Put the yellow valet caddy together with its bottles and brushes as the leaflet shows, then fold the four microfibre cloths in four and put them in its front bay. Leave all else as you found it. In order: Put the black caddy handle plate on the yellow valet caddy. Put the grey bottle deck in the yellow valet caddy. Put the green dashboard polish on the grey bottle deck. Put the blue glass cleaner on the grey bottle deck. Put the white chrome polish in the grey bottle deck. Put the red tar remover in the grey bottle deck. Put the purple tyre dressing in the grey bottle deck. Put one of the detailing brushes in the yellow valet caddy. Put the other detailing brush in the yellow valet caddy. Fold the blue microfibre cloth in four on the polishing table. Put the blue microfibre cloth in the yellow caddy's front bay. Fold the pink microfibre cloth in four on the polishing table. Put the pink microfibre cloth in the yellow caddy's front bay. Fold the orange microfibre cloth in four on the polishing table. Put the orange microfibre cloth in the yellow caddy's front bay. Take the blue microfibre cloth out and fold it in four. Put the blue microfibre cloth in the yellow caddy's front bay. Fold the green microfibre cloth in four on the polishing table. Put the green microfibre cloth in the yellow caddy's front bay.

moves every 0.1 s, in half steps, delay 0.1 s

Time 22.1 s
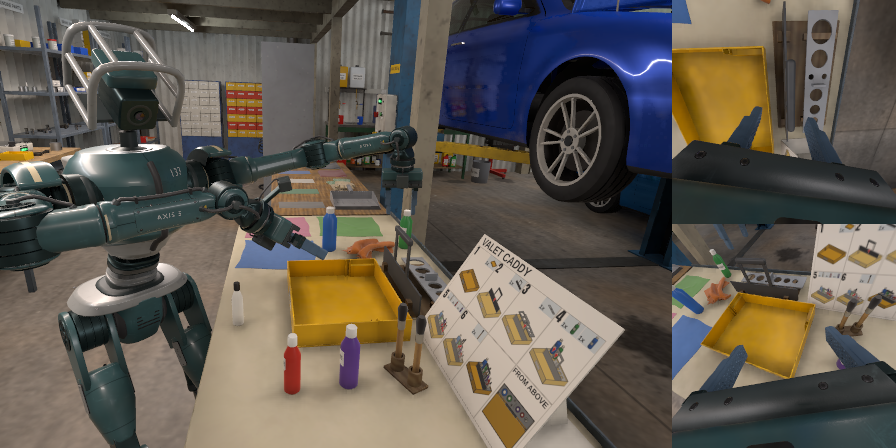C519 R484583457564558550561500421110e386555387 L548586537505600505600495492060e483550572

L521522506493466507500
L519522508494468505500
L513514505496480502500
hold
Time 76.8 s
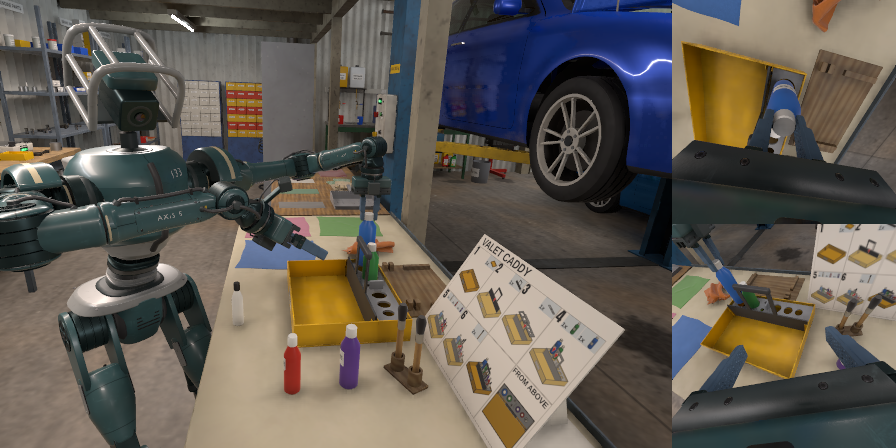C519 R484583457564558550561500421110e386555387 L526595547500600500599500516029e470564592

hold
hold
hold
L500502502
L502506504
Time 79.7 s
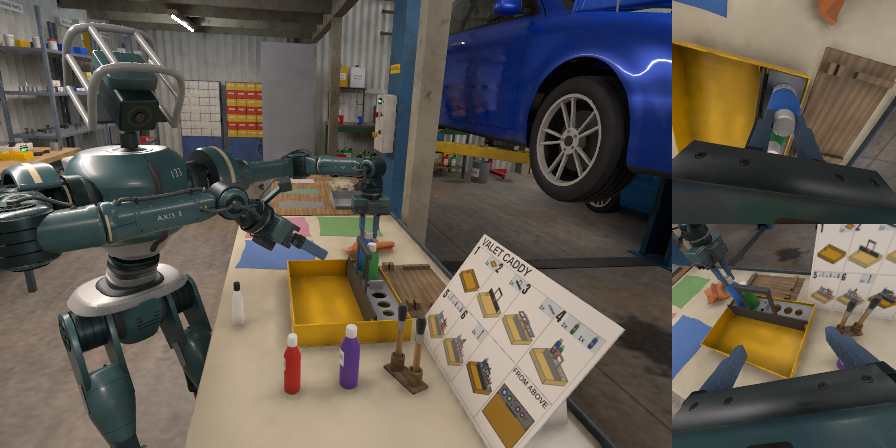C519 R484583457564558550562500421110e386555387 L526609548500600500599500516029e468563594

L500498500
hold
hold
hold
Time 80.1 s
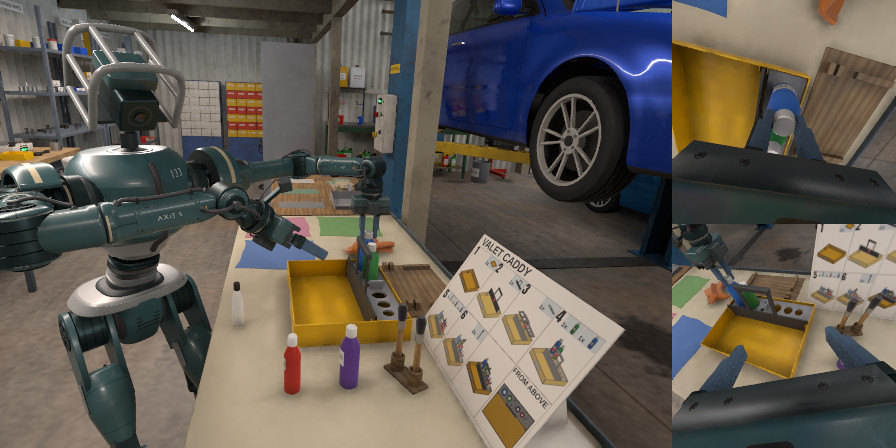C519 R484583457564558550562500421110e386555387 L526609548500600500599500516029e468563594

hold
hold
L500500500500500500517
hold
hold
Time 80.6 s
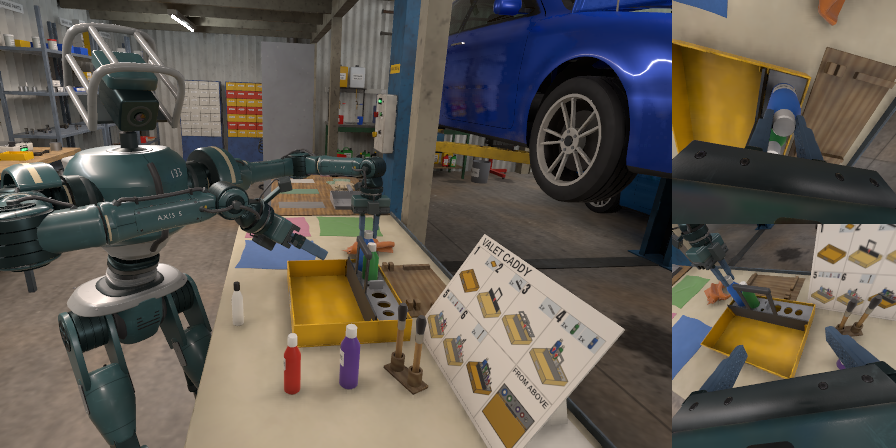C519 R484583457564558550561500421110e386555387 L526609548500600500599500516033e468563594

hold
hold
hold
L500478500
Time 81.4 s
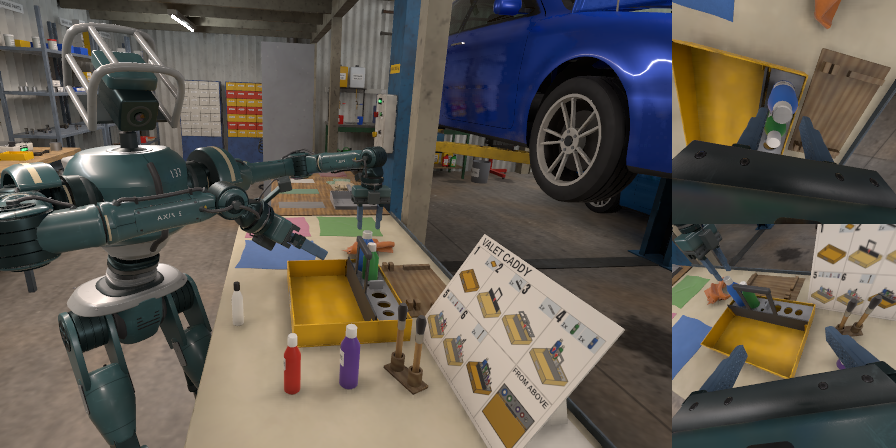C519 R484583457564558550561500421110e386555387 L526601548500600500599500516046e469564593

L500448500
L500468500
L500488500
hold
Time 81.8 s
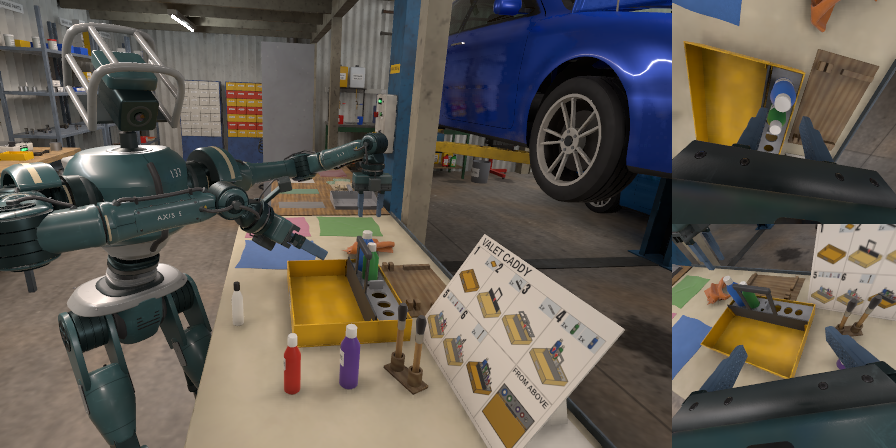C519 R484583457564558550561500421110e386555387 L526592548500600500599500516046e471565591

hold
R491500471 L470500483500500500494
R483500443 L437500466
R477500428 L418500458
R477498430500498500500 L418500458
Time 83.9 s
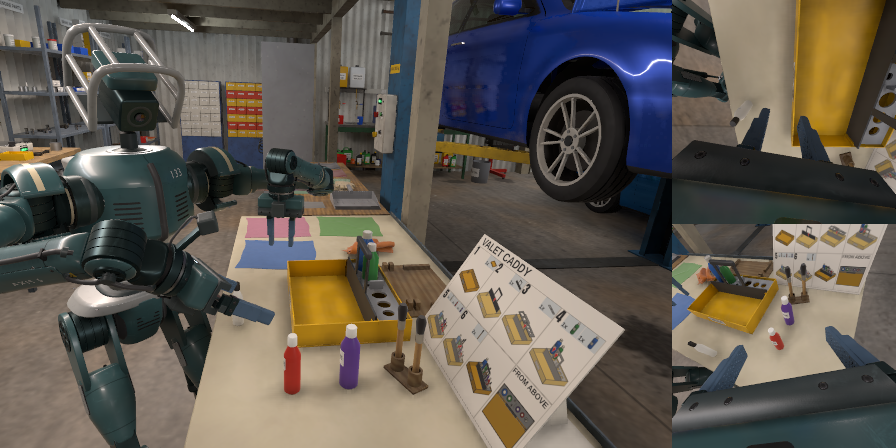C519 R464582393562558552564500423110e357567373 L463600498500600500600500492040e487570564

R481500429 L435528448500512500500e520480416
R479500430 L433532452500512500500e518500414
R479498432 L431534454498512500500e509510405
R482502433 L434532458498510502500
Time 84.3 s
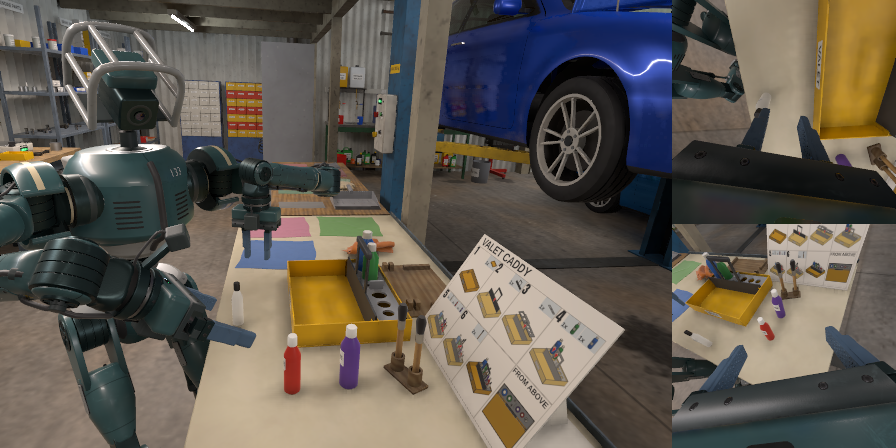C519 R460583378562558553565500424110e357567373 L449605487500600500599500484040e492567546

R490498459500498500500 L459518474
L485508489500502500500
hold
R500500502 L500500502
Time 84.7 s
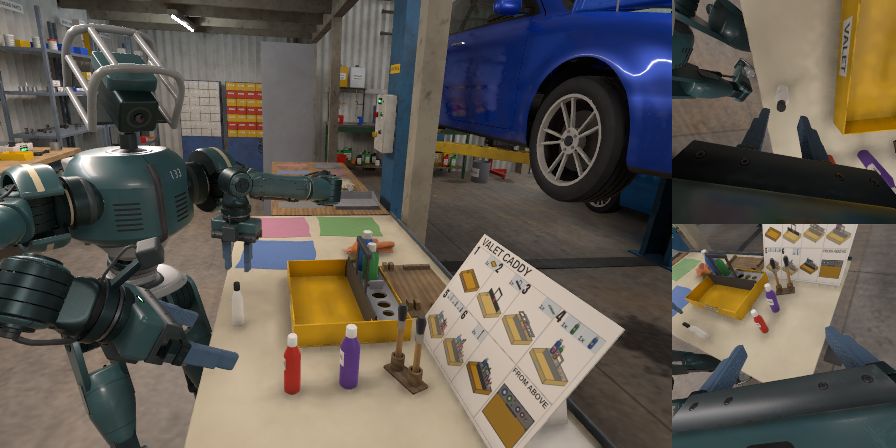C519 R457583369562558554566500425110e359567374 L440609481500600500598500480040e492569533

hold
hold
hold
L500518500500502502492
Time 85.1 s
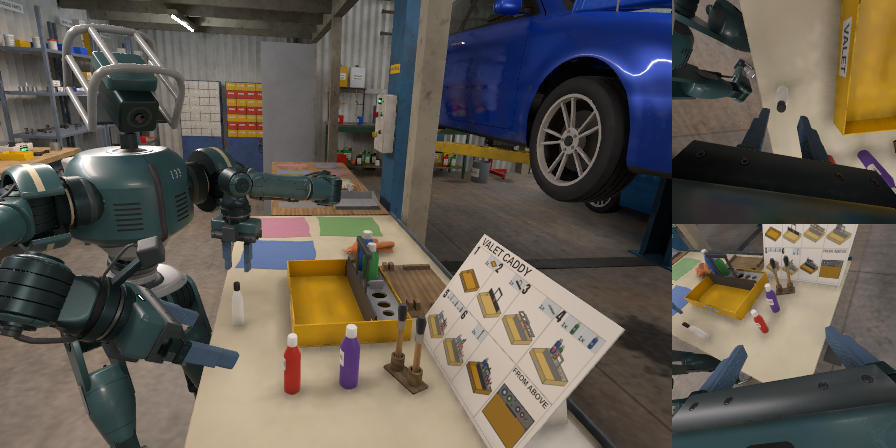C519 R457583369562558553566500425110e358567374 L440609481500600500598500480040e492569533

L498536498
L496546498500500500500
L496544498
L496544498
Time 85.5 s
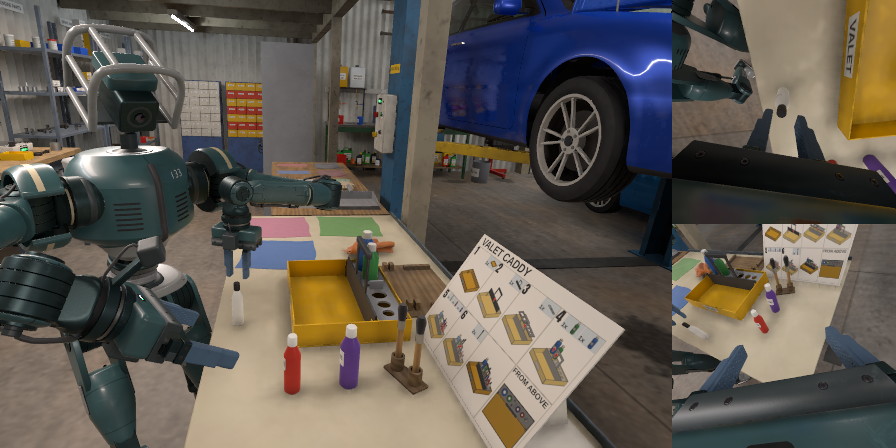C519 R457583369562558553566500424110e358567374 L440615481499600500598501479032e492573534

L496542498
L496528500
hold
L500500500
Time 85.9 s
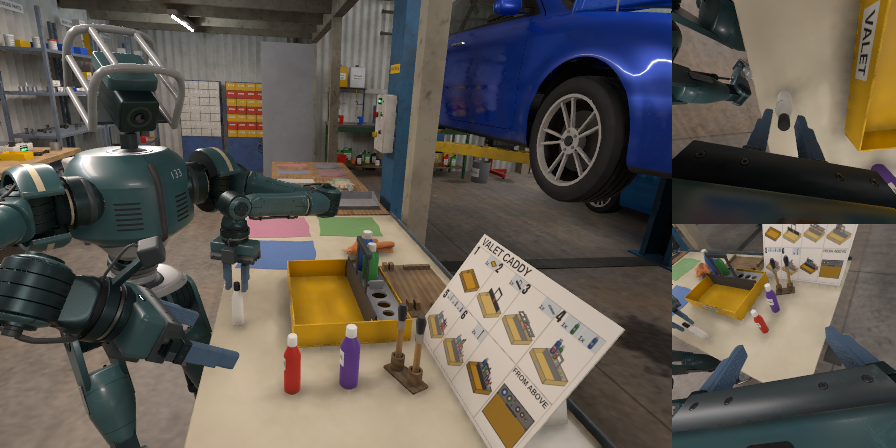C519 R457583369562558553566500424110e358567374 L439623481500600500598500479032e491578534

hold
hold
L500500500500500500493
hold
hold
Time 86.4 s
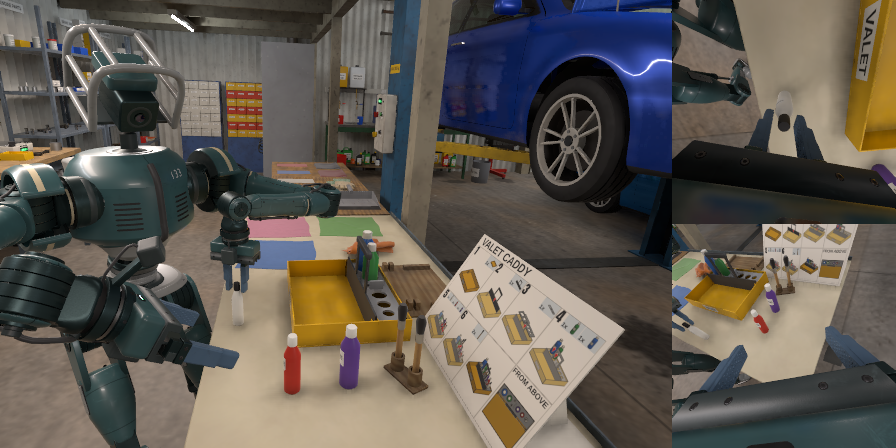C519 R457583369562558553566500424110e358567374 L439623481500600500598500479026e491578534

L500500500500500500493
hold
L500500500500500500493
hold
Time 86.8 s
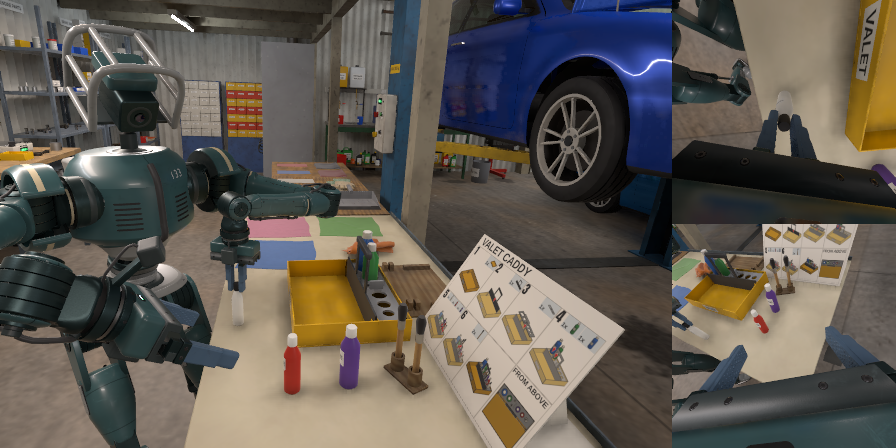C519 R457583369562558553566500424110e358567374 L439623481500600500598500479016e491578534

L500500500500500500494
hold
L500500500500500500494
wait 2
L506468497
L514438497
L531432493
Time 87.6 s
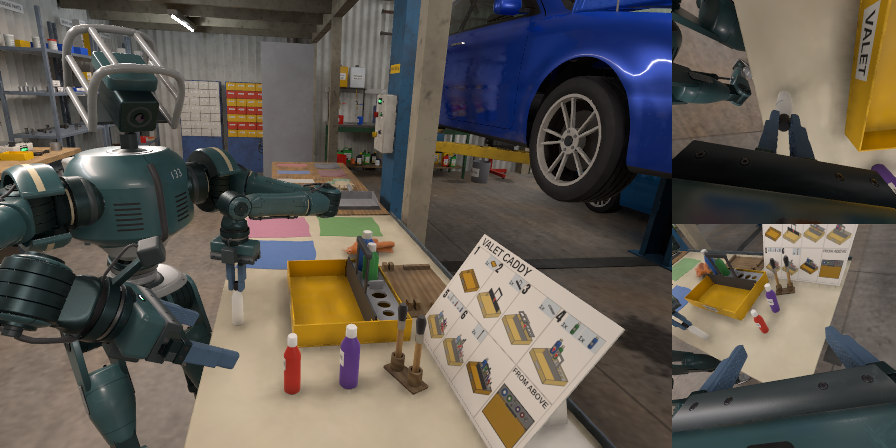C519 R457583369562558553566500424110e358567374 L439621481500600500598500479015e492577534

L547442492
L557446489
L561446488e503454530
L561450490e499448530
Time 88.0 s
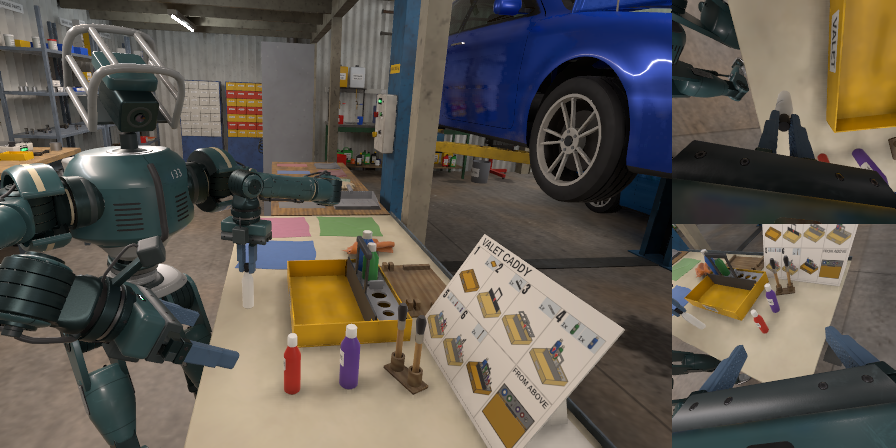C519 R457583369562558553566500424110e358567374 L448608479499600500598501479015e492570537

L564456492500498498500e498464526
L570474493500492498500e498488526
L576488497500486500500e496496526
L580496498500482500500
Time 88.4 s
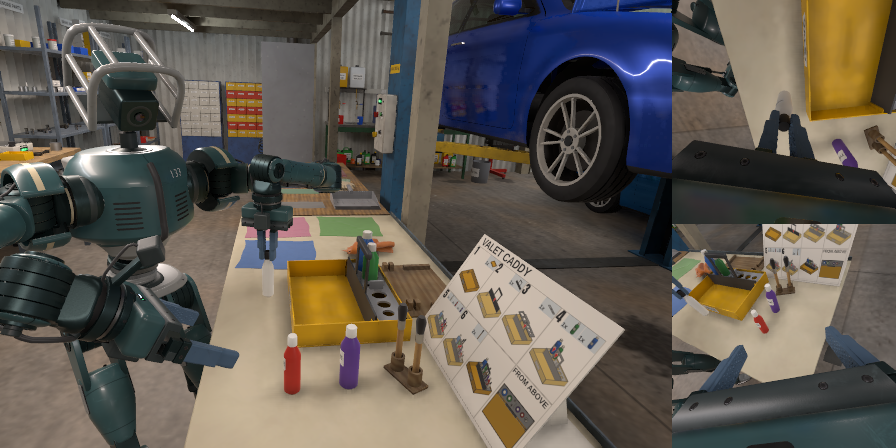C519 R457583369562558553566500424110e358566374 L461599477500600500598500481015e492562543

L580496498498482500500
L580496498500484498500
L578496497500484498500
L578496497500484498500
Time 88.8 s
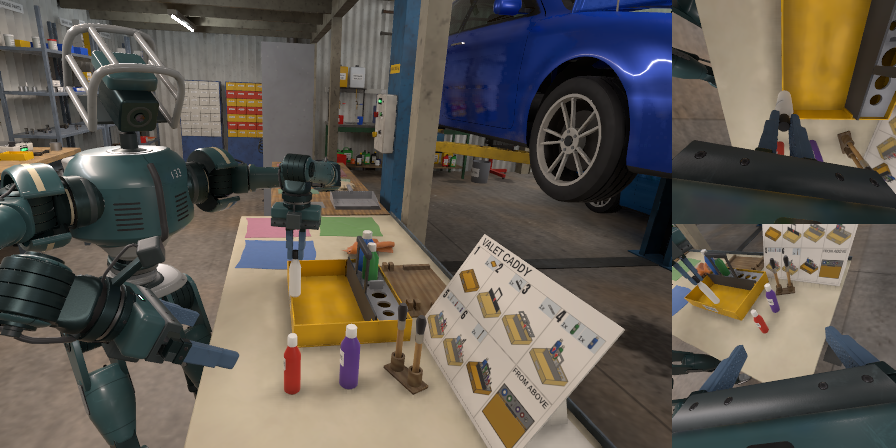C519 R457583369562558553566500424110e358567374 L478598477499600500600501494015e492563548

L580498498500484500500
L580498498500484500500
L578496499500484500500
L580496498500484498500
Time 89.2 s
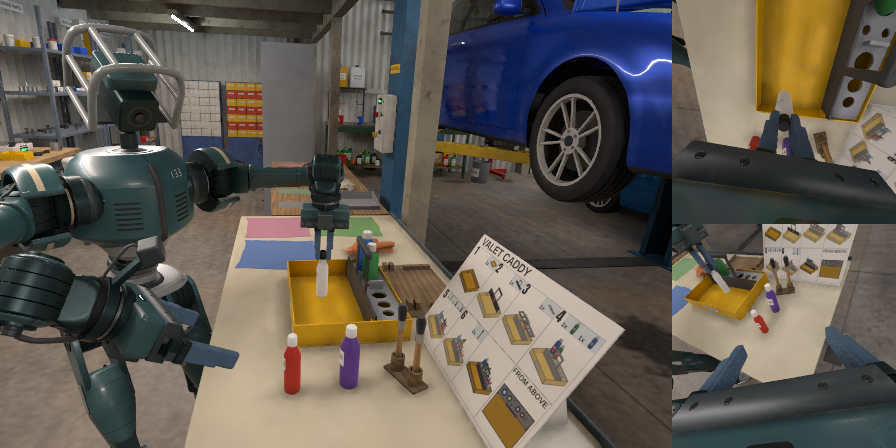C519 R457583369562558553566500424110e358567374 L495598476499600500600501505015e492563549

L580496498500484498500
L579500503500490498500
L579502509
L580504513
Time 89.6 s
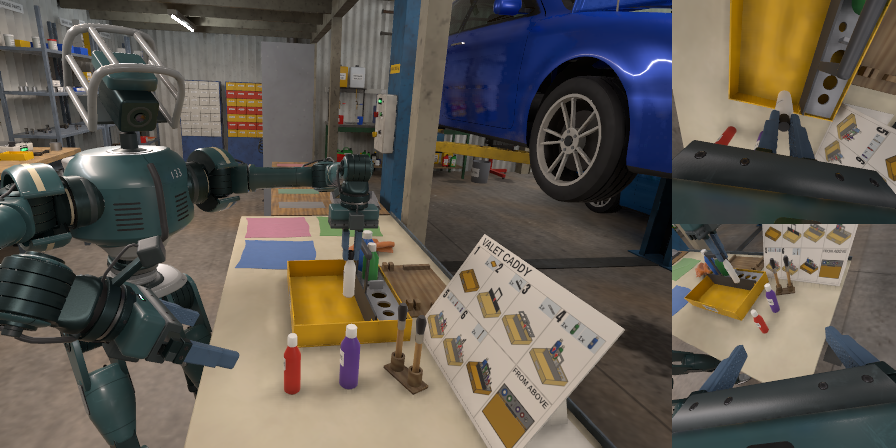C519 R457583369562558553566500424110e358567374 L511597476499600500599501515015e492562546

L578506513
L575510511
L569520510
L555540507
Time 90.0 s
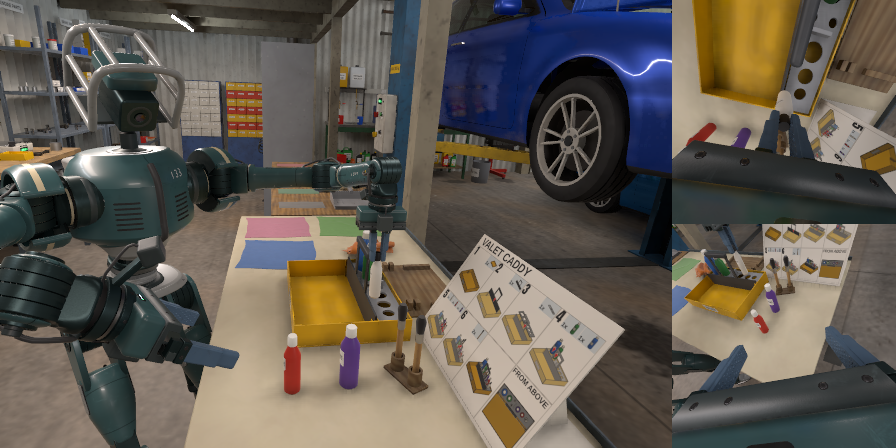C519 R457583369562558553566500424110e358567374 L527599479500600500599500516015e492562542

L539556506
L520542504
L506518501
hold
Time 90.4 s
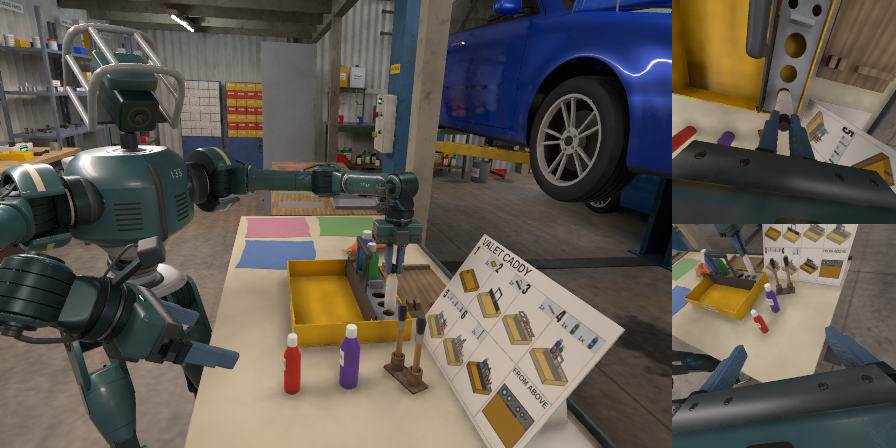C519 R458583369562558553566500424110e358567374 L536608480500600500599500516015e492565540

hold
hold
hold
L498502500
L494506501
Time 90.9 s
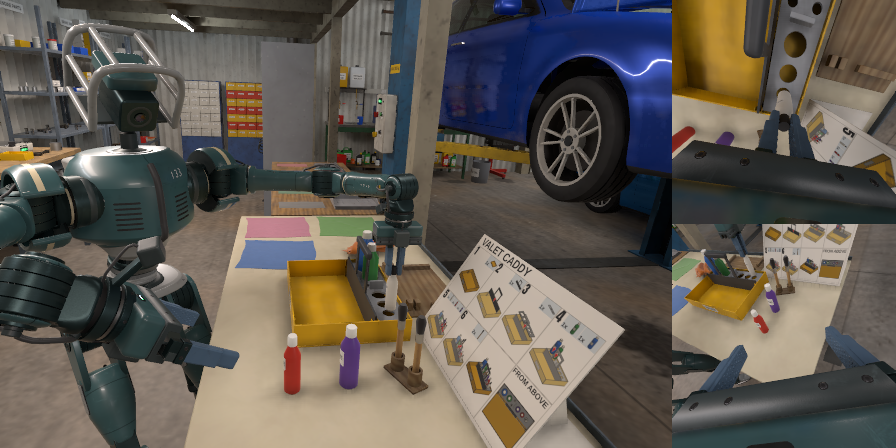C519 R457583369562558553566500424110e358567374 L536608480500600500599500515015e492565540

L494510501
L496512500
L498512500
L498512500
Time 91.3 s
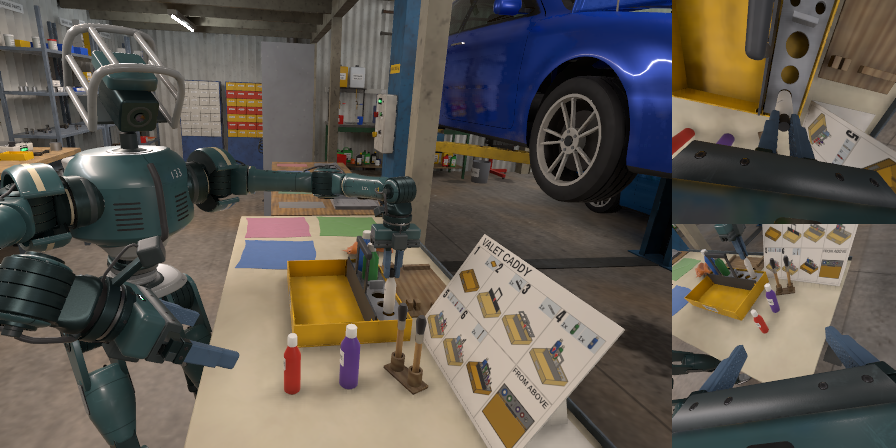C519 R457583369562558553566500424110e358567374 L535610480500600500599500515015e492566541

L500510500
L500510500
L500512500
L500512500
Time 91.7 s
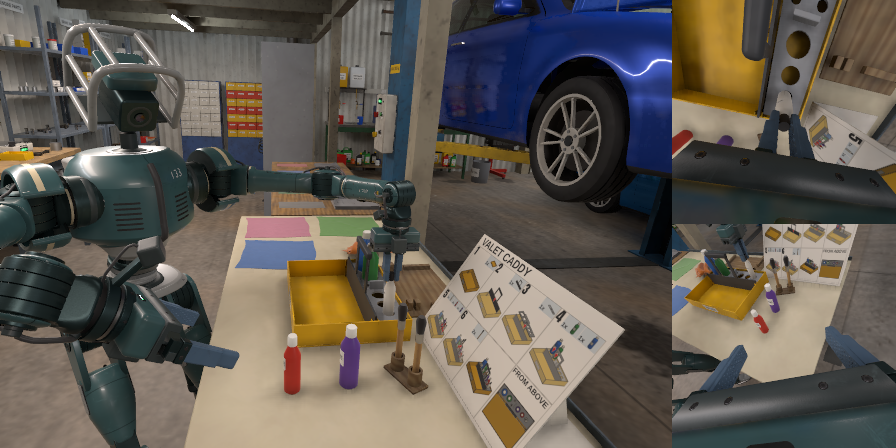C519 R457583369562558553566500424110e358567374 L535612480500600500599500515015e492567541

L500512500
L500512500
L500512500
L500510500
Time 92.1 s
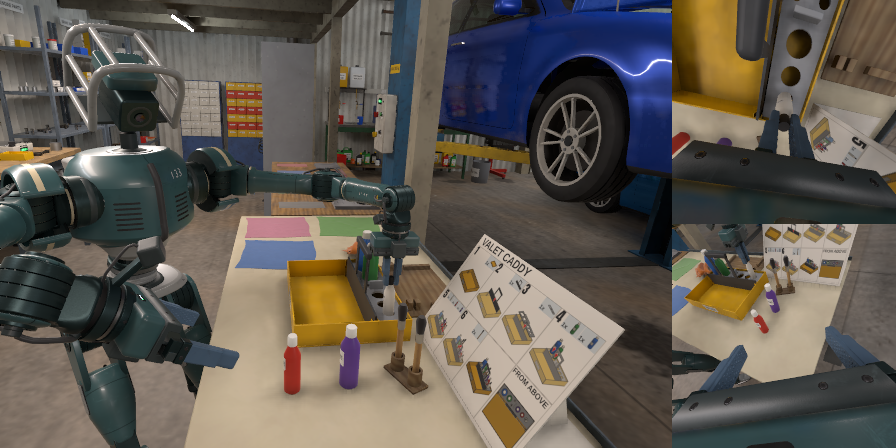C519 R457583369562558553566500424110e358567374 L535615480500600500599500515015e492568541

L500512500
L500512500
L500512500
L500512500
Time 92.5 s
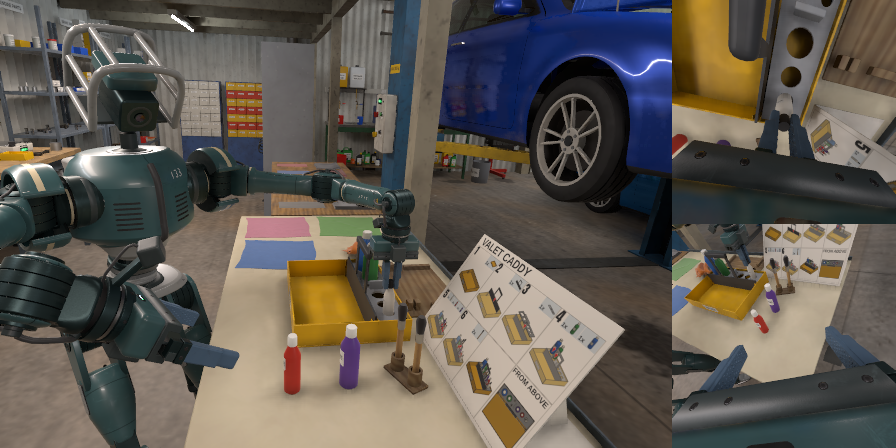C519 R457583369562558553566500424110e358567374 L535617480500600500599500515015e492569541

L500512500
L500510500
L500510500
L500512500
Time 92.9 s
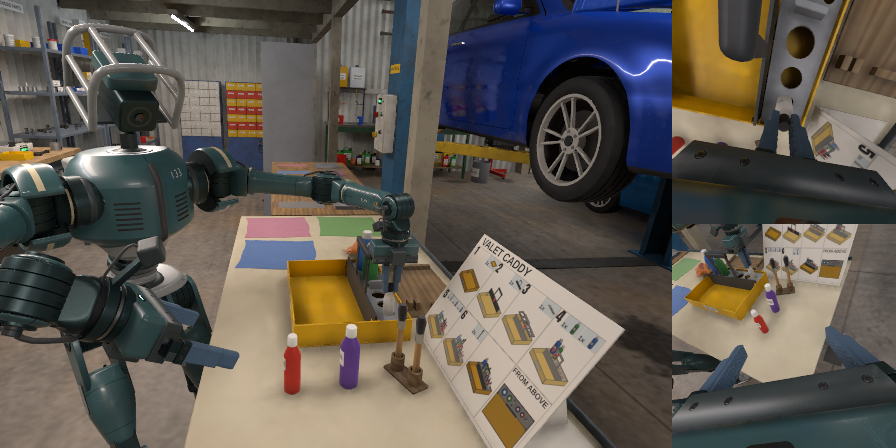C519 R457583369562558553566500424110e358567374 L535620480500600500599500515015e492570541

L500512500
L500512500
L500512500
L498514500
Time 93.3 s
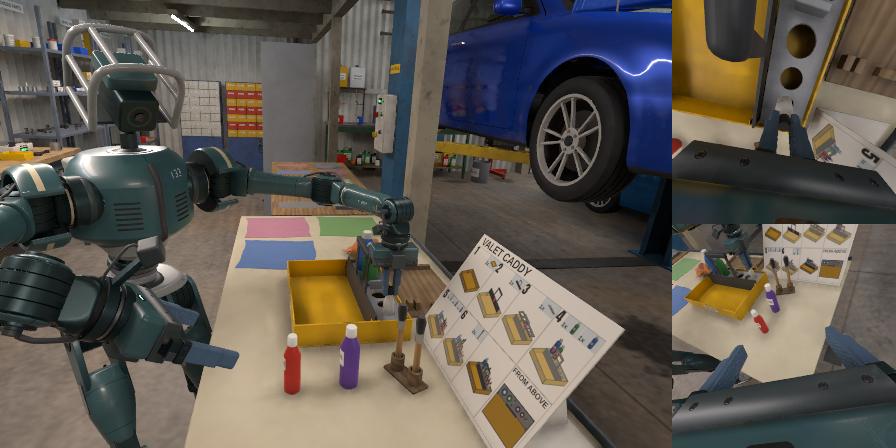C519 R457583369562558553566500424110e358567374 L535622480500600500599500515015e492571541

L500500500
hold
hold
hold
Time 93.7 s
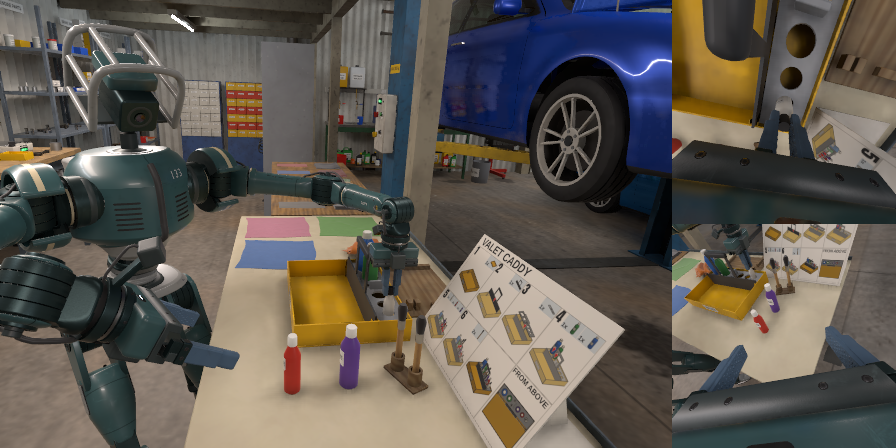C519 R458583369562558553566500424110e358567374 L535622480500600500599500515015e492571541

hold
hold
L498500500500500500513
hold
hold
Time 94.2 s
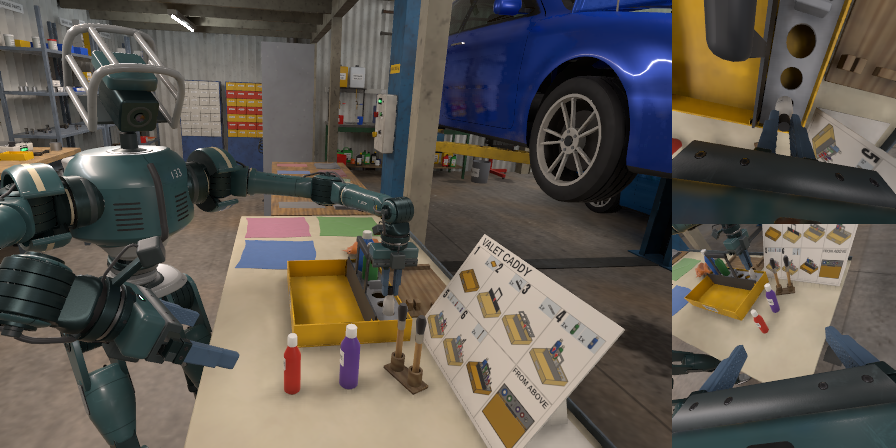C519 R457583369562558553566500424110e358567374 L535622480500600500599500515021e492571541

hold
hold
hold
L500464500
L500430498
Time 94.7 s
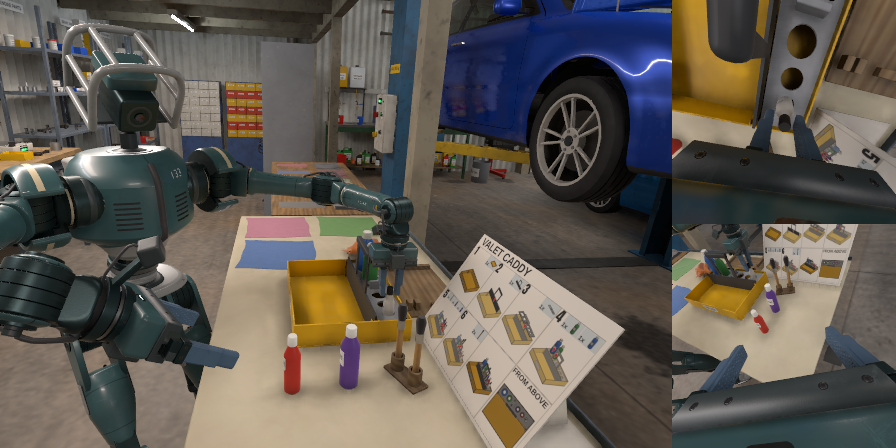C519 R457583369562558553566500424110e358567374 L535622480500600500599500515028e492571541

L493412493
L484420483
L473426474
L464434463
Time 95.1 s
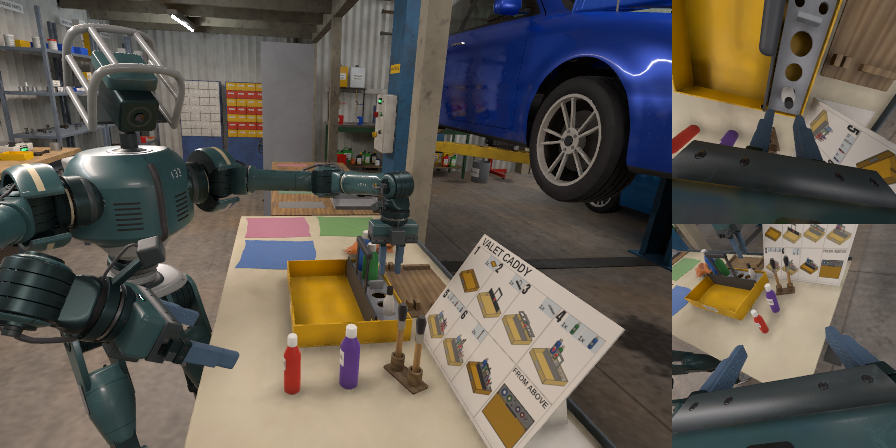C519 R457583369562558553566500424110e358567374 L533604478500600500599500516028e492565540

L455458450500506500500
L446484441500512502500
L442502435500514502500
L442506435500516500500
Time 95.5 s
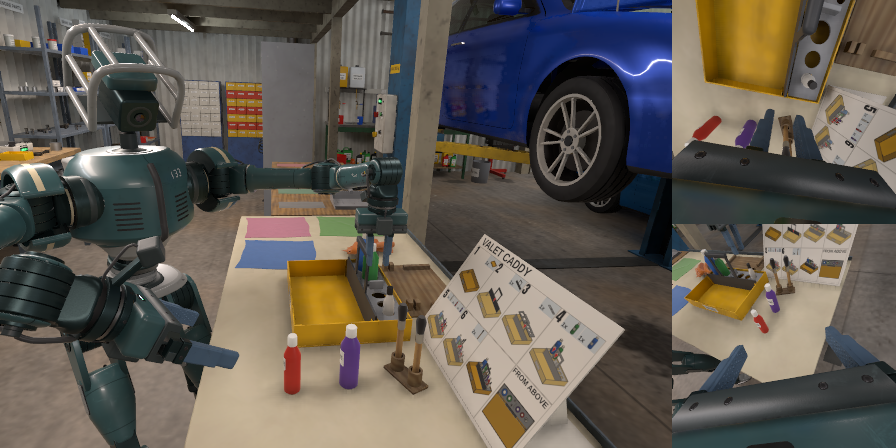C519 R457583369562558553566500424110e358567374 L523597467500600500599500510028e492561534

L442504435500516500500
L440504435500516500500
L442504435500514500500
L442504435500514500500
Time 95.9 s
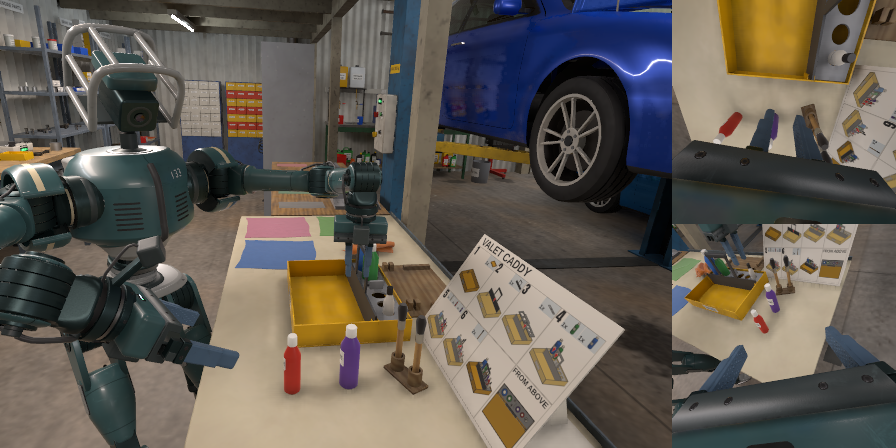C519 R457583369562558553566500424110e358567374 L510598454500600500600500499028e491562525

L442502435498514502500
L442502435498516502500
L442504435500516500500
L442504435500516500500
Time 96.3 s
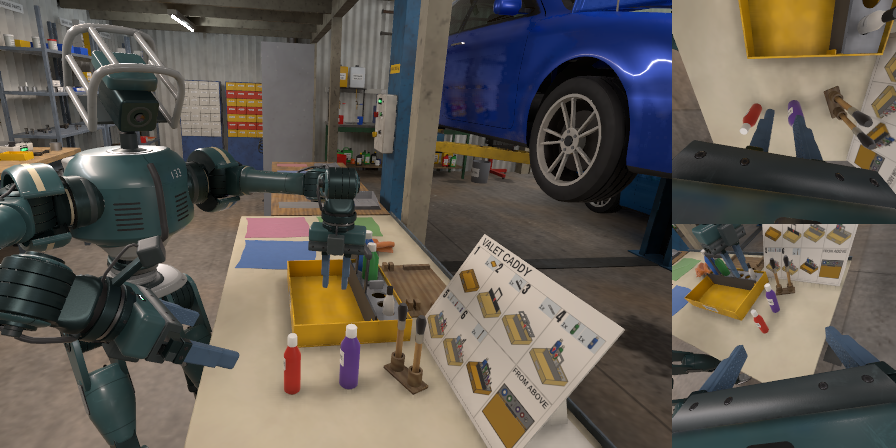C519 R457583369562558553566500424110e358567374 L498599440499600500599501488028e489562514

L442508435500512500500
L444516439500510500500
L445532445
L449540453
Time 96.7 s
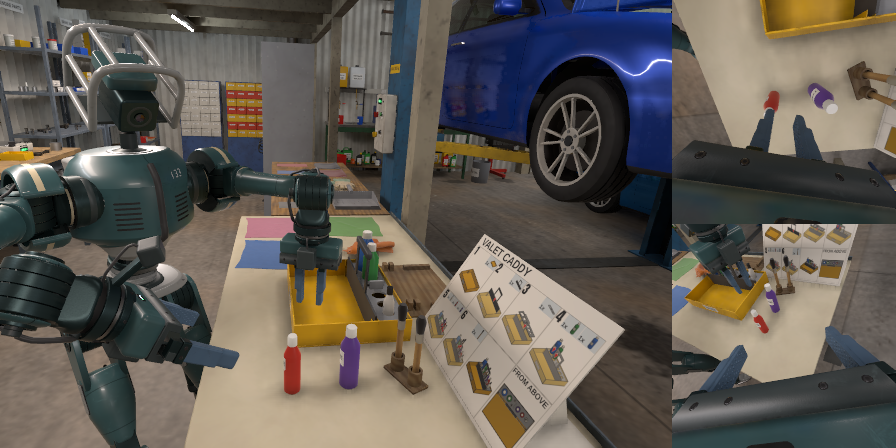C519 R457583369562558553566500424110e358567374 L486601427500600500598500480028e484562502

L467528471498500500500
hold
hold
hold
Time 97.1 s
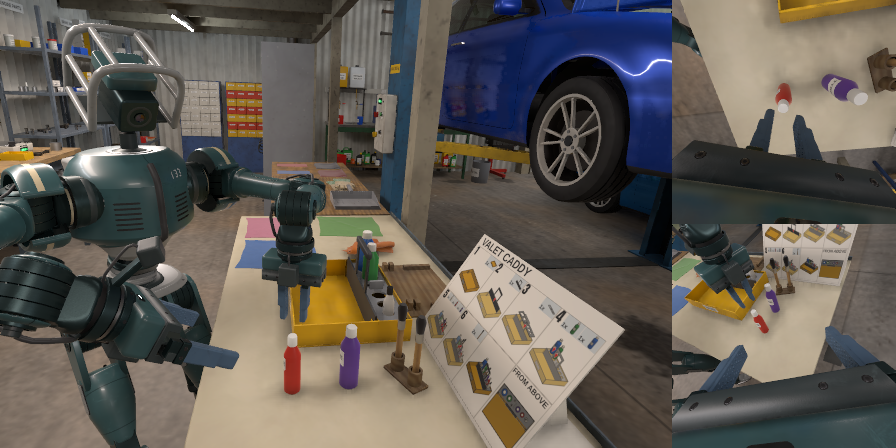C519 R457583369562558553566500424110e358567374 L480606422500600500598500479028e481564496

L500500500
hold
hold
L500520500500500500508
L498538498
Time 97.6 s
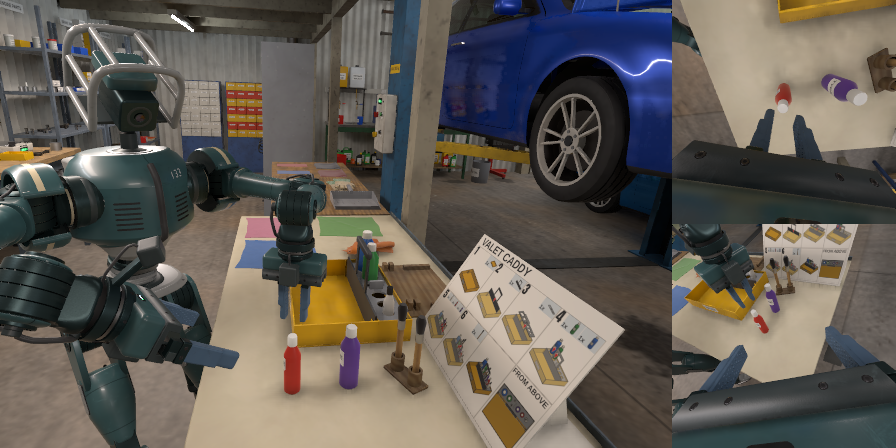C519 R457583369562558553566500424110e358567374 L480606422500600499598500479028e481564496

L498550498
L498548498
L498548498
L498544498
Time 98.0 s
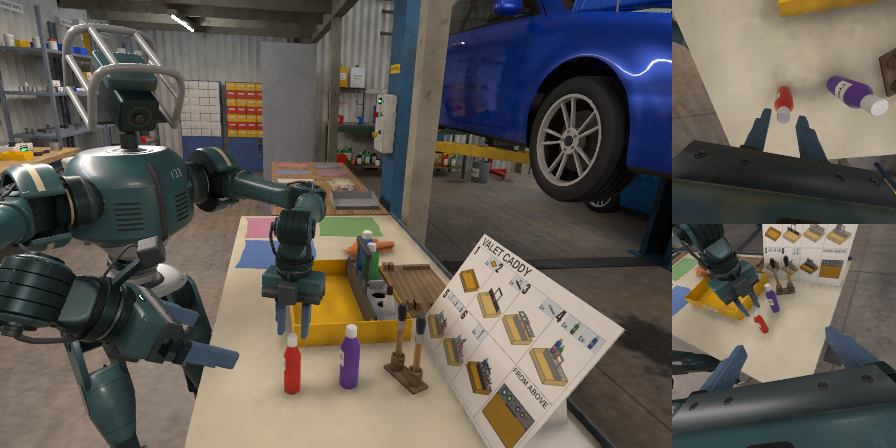C519 R457583369562558553566500424110e358567374 L480616422500600500598500479036e481569497

L500528498
L500510500502500500500
hold
hold
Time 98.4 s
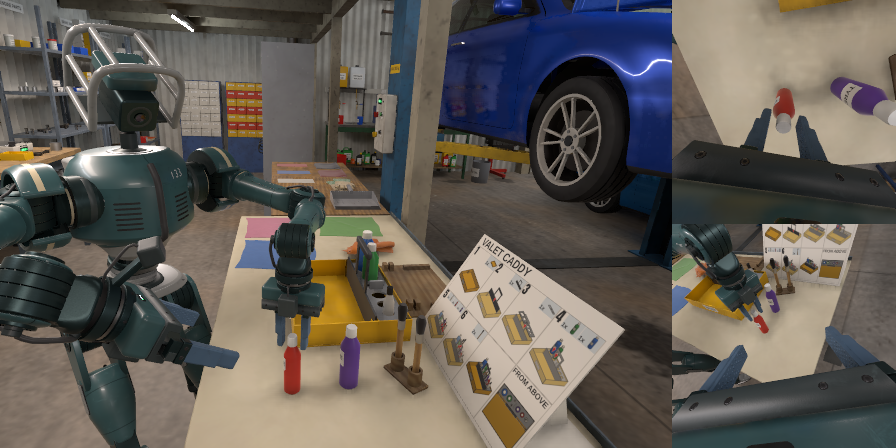C519 R457583369562558553566500424110e358567374 L480621422500600500598500479036e481572496

L500500500
hold
L500500500500500500493
hold
L500500500500500500493
hold
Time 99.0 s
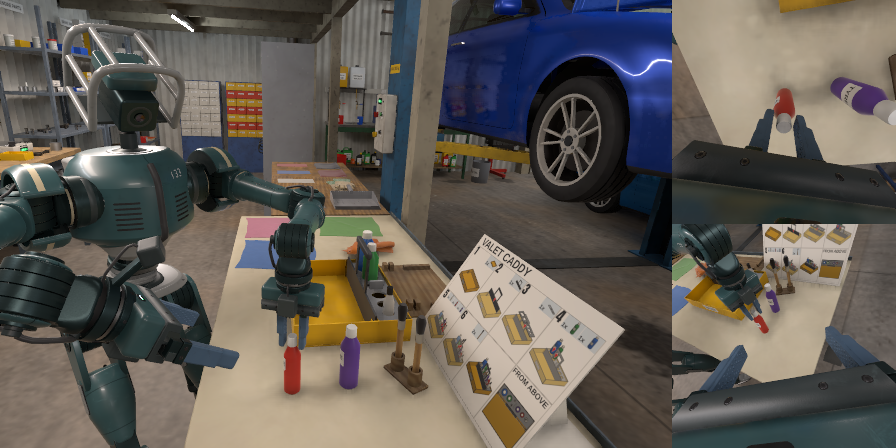C519 R457583369562558553566500424110e358567374 L480621422500600501598500479025e480572496

L500500500500500500493
hold
L500500500500500500493
hold
L500500500500500500493
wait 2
L500468504
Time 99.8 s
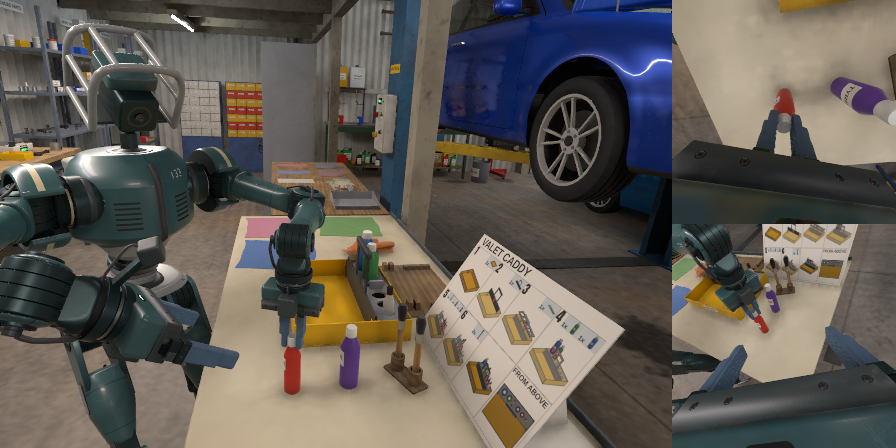C519 R457583369562558553566500424110e358567374 L480621422500600500598500479018e480572496

L501440512498502498500
L507430529
L510440547
L513444557
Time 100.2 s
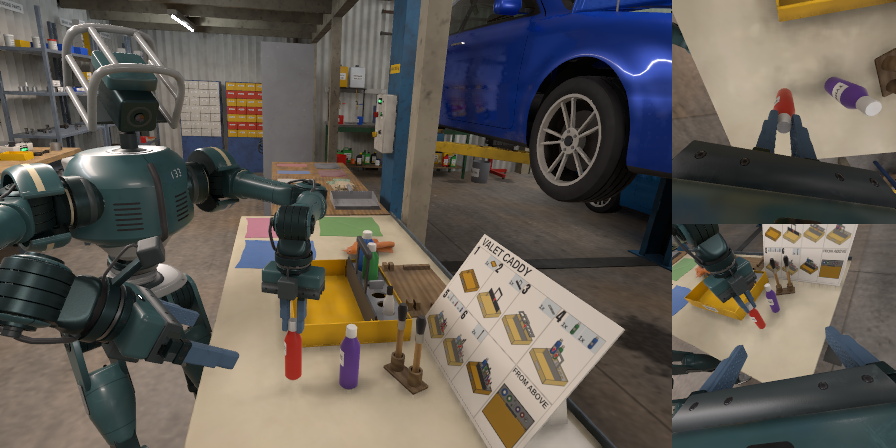C519 R457583369562558553566500424110e358567374 L480612425501600499598499479018e482567499

L512446559
L514450559e521464556
L518454561500496500500e517460557
L526472564502490502500e516474563
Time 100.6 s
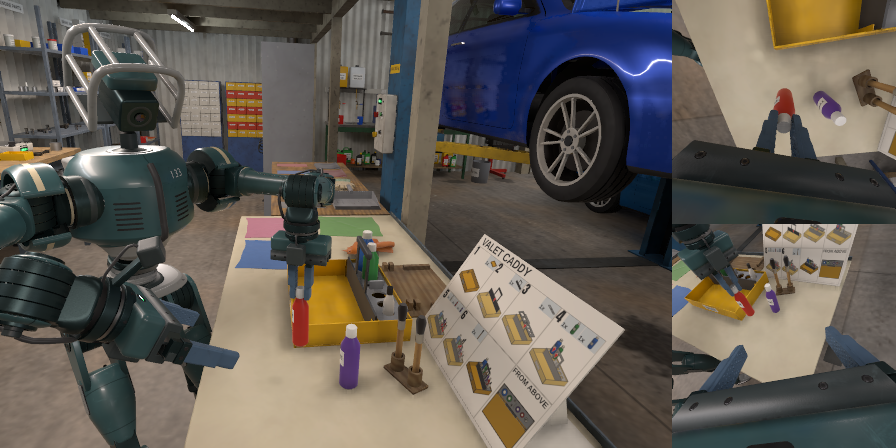C519 R457583369562558554566500424110e358566374 L483600437501600499598499479018e488562510

L534486567502484502500e516498561
L540490566500482500500e514500565
L539494569500482500500
L541496568500482500500
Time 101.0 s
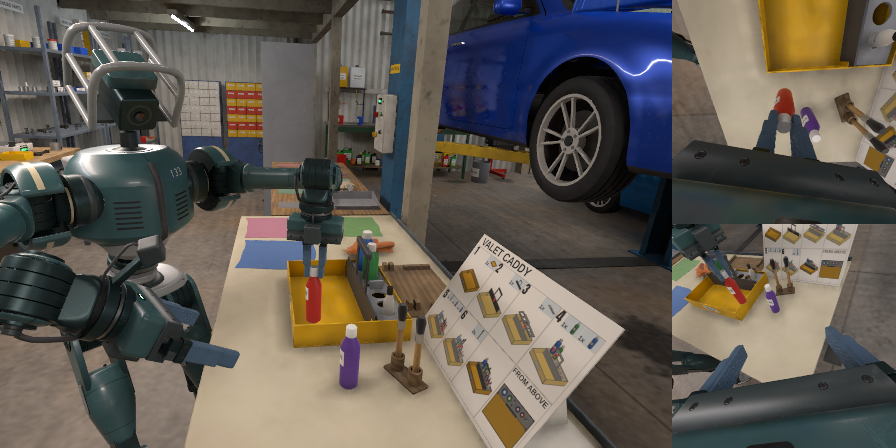C519 R458582369562558553566500424110e358566374 L490596450500600499599500488018e491559523

L540492566500482500500
L539494569500482500500
L539492569502482500500
L541494568502482500500
